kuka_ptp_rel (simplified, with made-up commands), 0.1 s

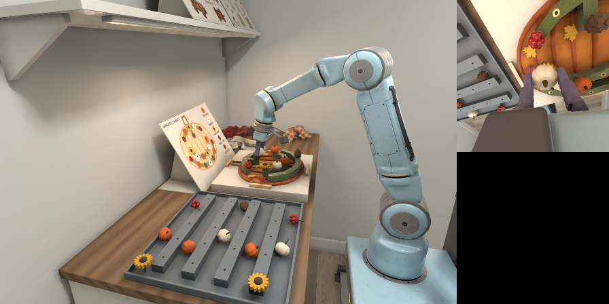R joints 9 14 -16 103 -8 60 -34, 509 -167 1005, 21 -4 -98, -16 -99 1, 34. Torso joints 408. Base. Camera 291 802 1363, 30 -89 -34, -95 -31 -4

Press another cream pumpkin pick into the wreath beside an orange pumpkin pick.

PTP_REL {A1 2.91, A2 0.62, A3 -0.90, A4 -0.57, A5 1.06, A6 0.31, A7 -2.85}
GRIP(0.4)
